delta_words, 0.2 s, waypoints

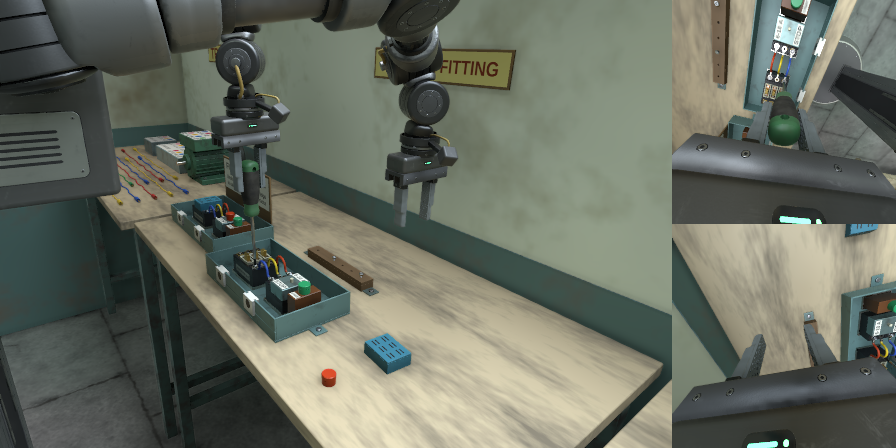R 149 290 786, 0 100 0, -81 0 -59, 54. L -154 233 794, 1 100 1, -78 1 -63, 34. Camera 1272, 1 36 93, 100 -2 0

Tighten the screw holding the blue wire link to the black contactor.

R right 1 down 1 away 1 tipaway 0 L right 1 down 7 cw 31 close 33
